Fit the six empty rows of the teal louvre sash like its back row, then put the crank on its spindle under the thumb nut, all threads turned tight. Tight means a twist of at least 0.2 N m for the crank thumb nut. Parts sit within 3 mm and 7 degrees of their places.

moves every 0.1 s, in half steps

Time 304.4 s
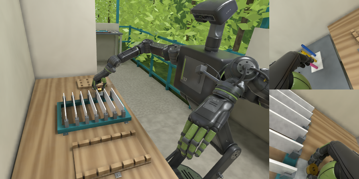C526 R449635516500600499402500482018t513529624i525561626m506564625r490543556l478542551e529567572 L551584345500600500579500561096t515512623i521394624m504394625r487393622l472396602e636560327

hold
hold
hold
Rt503510498i498494499m500496499
R500500500t501503499i499498499m500499499
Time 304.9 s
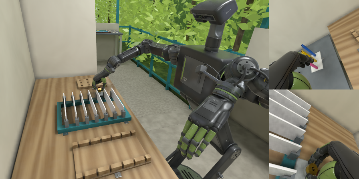C526 R449635517500600499401500486019t516528624i524562626m506563625r490543556l478542551e529567572 L551584345500600500579500561096t515512623i521394624m504394625r487393622l472396602e636560327

Rt500499500i500501500m500501500
Rt500497500i500503500m500503500
Rt500495500i500505500m500505500
Rt500492500i500511499m500508500r500498504l501498502
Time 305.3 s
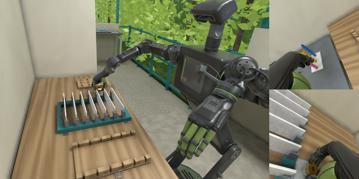C526 R449635517500600499401500486027t516524624i524566626m506567625r490543556l478542551e529567572 L551584345500600500579500561096t515512623i521394624m504394625r487393622l472396602e636560327

Rt500496500i500508499m500506500r500499503l500499503
Rt500499500r500498507l501498506
R502500501500496500500i499500500r500500504l500499504
R503500499500476500500r500499503
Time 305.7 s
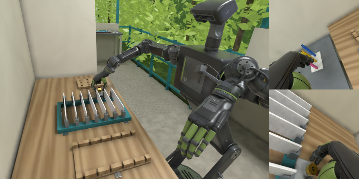C526 R449635517500600499402500482035t516521624i524572625m506572625r490541562l478539557e529567572 L551584345500600500579500561096t515512623i521394624m504394625r487393622l472396602e636560327

R502498501500454500500r500500502l500500502
R502498501500444500500
R502498501499442502500t499500500r500500502
R500498500499442502500r500500502l500500501
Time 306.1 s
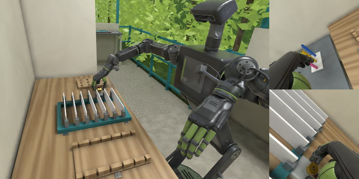C526 R450636517501600499417500444035t515521624i523572625m506572625r490541564l478539558e530566573 L551584345500600500579500561096t515512623i521394624m504394625r487393622l472396602e636560327

R500498500499442502500
R501498498500442500500r500499501l501500501
R501498498500446500500
R502498497499464502500
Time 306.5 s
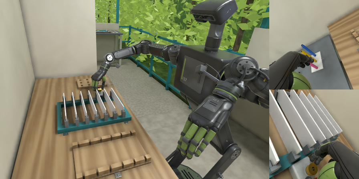C526 R450635517501600499445500416035t515521624i523572625m506572625r490540566l479539559e527568571 L551584345500600500579500561096t515512623i521394624m504394625r487393622l472396602e636560327

hold
hold
hold
Rt500505500i500496500m500495500
hold
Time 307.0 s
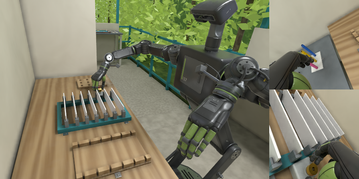C526 R450635517500600499447499415033t515522624i523571625m506571625r490540566l479539559e526569571 L551584345500600500579500561096t515512623i521394624m504394625r487393622l472396602e636560327

Ri500496500m500495500
Rt500504500i500496500m500495500
Ri500496500m500495500
Rt500504500i500496500m500495500
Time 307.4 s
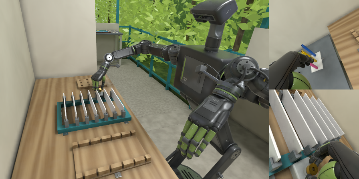C526 R450635517500600499447499415023t515527624i523566625m506565626r490540566l479539559e526569571 L551584345500600500579500561096t515512623i521394624m504394625r487393622l472396602e636560327

Rt500499500i500496500m500500499
Ri500495500m500501499
Rt501507498i500498499m500495498
Rt502520494i499492497m499489496r500501498l500500498
Rt502526492i498490496m499487496r500500497
Rt502524492i498489496l500500497
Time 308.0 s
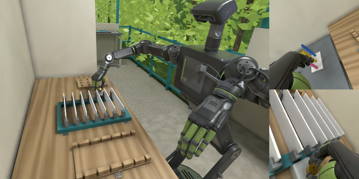C526 R450636517500600499447500415018t515529624i524562625m506564625r491540564l479540558e526569571 L551584345500600500579500561096t515512623i521394624m504394625r487393622l472396602e636560327

Rr500500497
Rt501522493m500487495r500500497l501500498
Rl501501498
Rr500500497l500501498
hold
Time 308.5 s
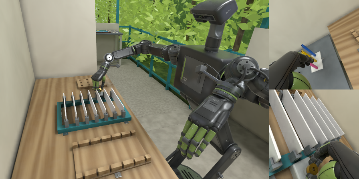C526 R450635517500600499447499415018t515529624i524562625m506563625r491540560l479540554e527568571 L551584345500600500579500561096t515512623i521394624m504394625r487393622l472396602e636560327

R499498502501508498500i499491497r499500497l500500498
R499500502501524498500
R499500502500536500500r500501498l500501498
R499500502500538500500t502526490i498489496m499486493
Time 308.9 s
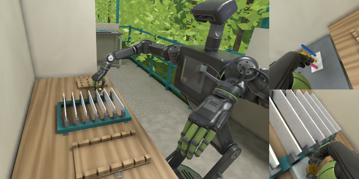C526 R450635516501600499435500424018t515529624i524562625m506564625r490540557l479541552e528568572 L551584345500600500579500561096t515512623i521394624m504394625r487393622l472396602e636560327

R498500503500540500500t503529489i497488496m499484493
R498500503500540500500t504532486i497487495m499482491r499501499l500501499
R499500504500540500500t504532487
R498500506502540501500r499502499
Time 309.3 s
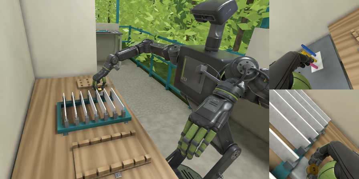C526 R450635516501600499416500446017t513530624i524561624m506564625r490542556l478542551e530567573 L551584345500600500579500561096t515512623i521394624m504394625r487393622l472396602e636560327

R498500506502540501500t506531487
R498500506500540500500
R498500506501540498500
R498500506501540498500
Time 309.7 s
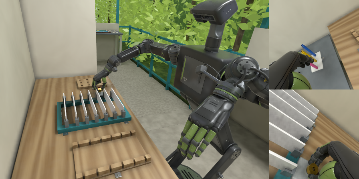C526 R450635516500600499404500472017t510530623i524561624m506564625r490543556l478542551e530567573 L551584345500600500579500561096t515512623i521394624m504394625r487393622l472396602e636560327

R498500506503532499500t510531487
R498500506502518501500
hold
Rt513531487
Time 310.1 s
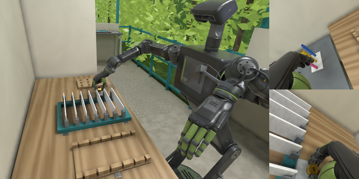C526 R449635516499600498401499486016t509530623i524561624m506563625r490543556l478542551e529567572 L551584345500600500579500561096t515512623i521394624m504394625r487393622l472396602e636560327

hold
Rt507517495i498493498m500490496
R501500503t499500500i500499500m500500501
R501500503501488498500t499498500i500502500m500502500
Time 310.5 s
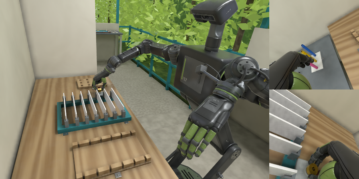C526 R449635516499600499401499486018t510529624i524561625m506564625r490543556l478542551e529567572 L551584345500600500579500561096t515512623i521394624m504394625r487393622l472396602e636560327

R501500503501464498500t500496500i500504500m500504500
R502500504500448500500t502492500i500509500m500508499r500499502l500499501
R501500503500442500500t504492500i500510500m500508500r501497503l501498505
R500498500500442500500t504496500i499507500m500504500r500498506l500498503
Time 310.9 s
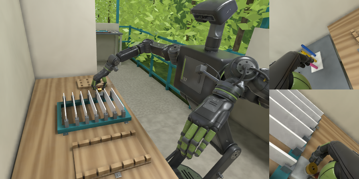C526 R450635517501600499411500454033t511522624i525570625m506571625r490541557l478541552e530567573 L551584345500600500579500561096t515512623i521394624m504394625r487393622l472396602e636560327

R501498498499442502500t503500500i499502500r500499504l501498505
R501498498499442502500t502501500l500500503
R501498498500442500500r500501504
R501498498500454500500l500500502
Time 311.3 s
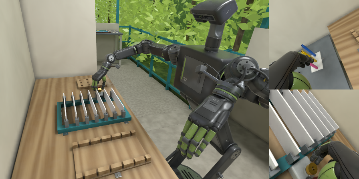C526 R450635517501600500439500421035t514521624i524572625m506572625r490541562l478540557e528568571 L551584345500600500579500561096t515512623i521394624m504394625r487393622l472396602e636560327

R501498498499476502500r500500502
Rr500500502
Rl501500501
Rr500499501
Rt501504500i500497500m500495500
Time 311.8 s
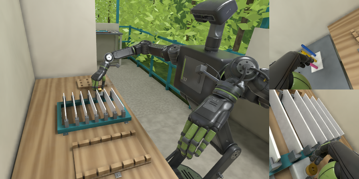C526 R450635517500600499448499415035t514521624i524572625m506572625r490541566l479540559e526569571 L551584345500600500579500561096t515512623i521394624m504394625r487393622l472396602e636560327

Rl500499501
Rm500495500
Rt500503500i500497500m500495500
Rm500495500
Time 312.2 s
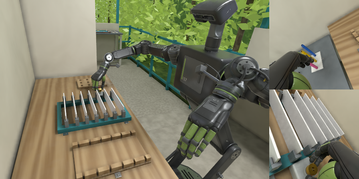C526 R450635517500600499447500415027t515525624i524569625m506566625r490540566l478539560e526569571 L551584345500600500579500561096t515512623i521394624m504394625r487393622l472396602e636560327

Rt500503500i500497500m500495500
Rt500503501i500497501m500501500
Rt500499501m500501500
Rt500498500i500496500
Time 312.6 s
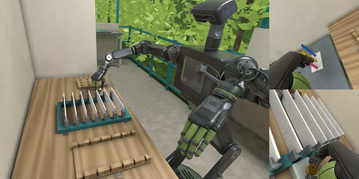C526 R450635517500600499447500415024t515526625i524564626m506566626r490540566l478539560e526569571 L551584345500600500579500561096t515512623i521394624m504394625r487393622l472396602e636560327

Ri500494500
Ri500496500
Rt501515497i499494498m500493498r500501499l501501499
Rt502527492i498489496m500488495r500500497l501500497
Rt503531489i498486494m499486494
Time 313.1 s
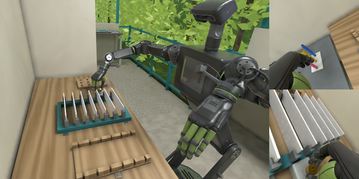C526 R450635517500600499447500415019t516529624i524562626m506564625r490540564l479539558e526569571 L551584345500600500579500561096t515512623i521394624m504394625r487393622l472396602e636560327

Rt502523492i498488496m499489495r500500497l501500497
Rr500500497l501500497
hold
Rr500500497l500500498
Rr500501497l500500498
